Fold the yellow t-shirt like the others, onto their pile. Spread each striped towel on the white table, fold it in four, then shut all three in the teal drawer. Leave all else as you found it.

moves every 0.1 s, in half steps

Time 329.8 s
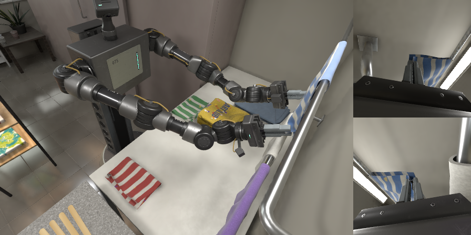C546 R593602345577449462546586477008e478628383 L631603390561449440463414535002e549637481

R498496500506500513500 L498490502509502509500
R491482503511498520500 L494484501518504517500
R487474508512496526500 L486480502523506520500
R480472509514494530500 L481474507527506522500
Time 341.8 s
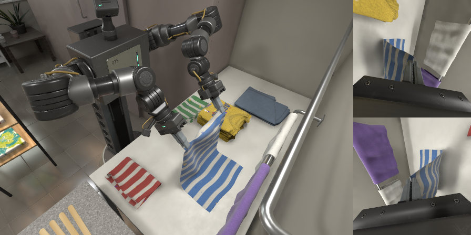C546 R516638352559572463440570539003e427575343 L556638399551572452553431451002e543573486

R460552535508504515500e510486512 L460552535512498512500e491488495
R460552535508504515500e512484514 L460552535512498512500e495496493
R460552535508502513500e513492510 L458552536510498512500e501508494
R460552537510504514500 L458552536510498512500e505514493
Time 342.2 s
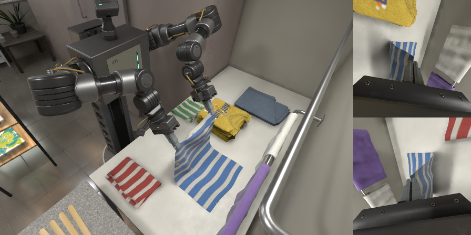C546 R508648359551579466435562543003e429573345 L548648406546579458558438447002e542572485

R460552535510504514500 L460552535510498512500e497504491
R460552535510504514500e517496511 L460554535512498512500e491494491
R458552534510504514500e516492513 L460552535512498512500e494498489
R458550534510504514500e517498511 L458550534512500514500e500510490
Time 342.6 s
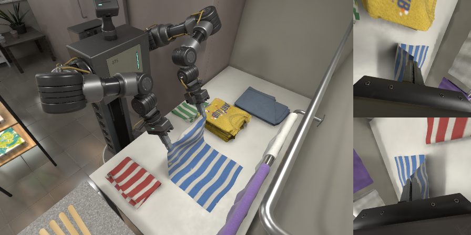C546 R500658365543585470431553549003e432573347 L540659412540585465564447444002e541573483

R458554536510504516500 L458552534512500514500
R462554535510504516500 L460554535512498514500
R460554535512504514500 L460554535512498514500
R460552535512504514500 L460552535512498512500
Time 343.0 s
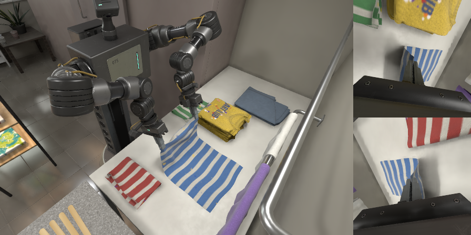C546 R492669372534591475428542555003e437576347 L532669419532591472569458441002e542577481

R458552534510502514500 L460550535512498512500
R460552535510502514500 L460552535512498512500
R460552535510504514500 L460554535510498514500
R460552535510504514500e522526501 L460554535510498514500
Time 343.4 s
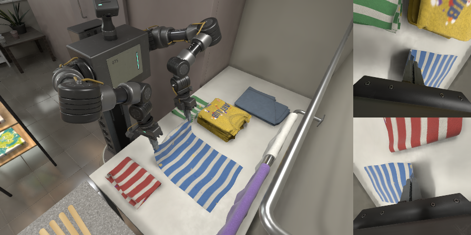C546 R484679378525595480426532559003e441582347 L524679426525595479572468439002e544583478

R460552535510504514500e522528501 L460554535510500514500
R461554533512502514500e518534499 L461552533512500512500
R461554533512502514500 L461554533512500512500
R461552533510502512500e517548494 L461552533510500514500
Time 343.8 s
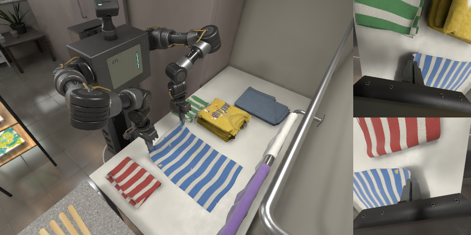C546 R477689385516598487424521562003e445588347 L517690432517598487575479437002e545591475

R460552535510504512500e515556492 L460552535510500514500
R458548538512502514500 L460548538512500514500
R458544538512502514500 L458546538512500514500e501534490
R463536531510500512500 L463536531510500512500
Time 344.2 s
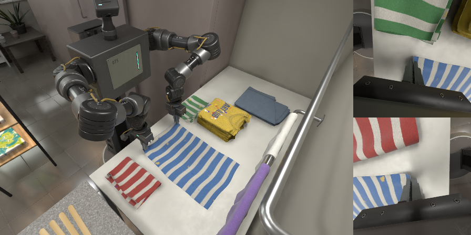C546 R469699392508600494424510564003e448598346 L509699439508600494576490436002e546599474

R472526524509500509500 L470526524509500509500
R484514514 L484512514
hold
L500502502
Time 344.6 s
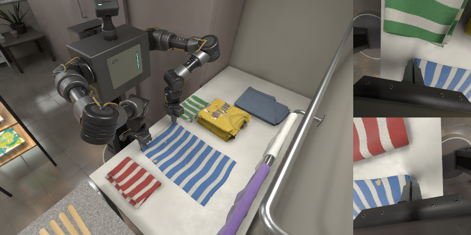C546 R466701394504600496424506564003e448602346 L506701441505600496576494436002e546601473

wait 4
R502500500
hold
hold
hold
R500502500500500502510 L500504500500500500510
R498502502500500502515 L498504502500500502516
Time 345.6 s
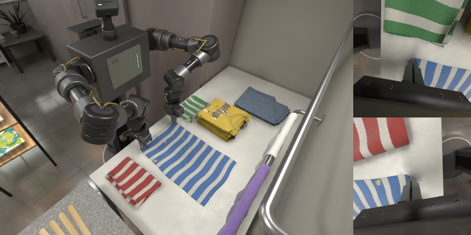C546 R466702394504600496424505564003e449602346 L506701441505600496577494436002e546601473

R495502503502500502500 L495504503502500502500
R493500507504500503511 L493504507503500505516
R488498510505500505500 L488500510505500505500
R482498515505500507504 L482496515507500507504
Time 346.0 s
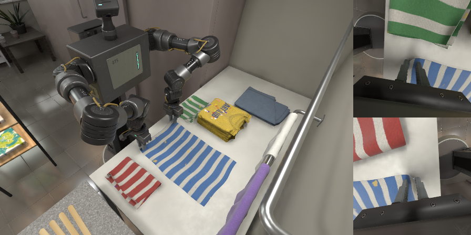C546 R464702395501600499424502564024e448602346 L504702443502600499577498436023e546602473

R477496519507500509500 L479494519509500509500
R475492520508500511510 L477490521508500511510
R477480517510500512500 L479480517508500511500
R484466512511500510508 L484468512508500511508
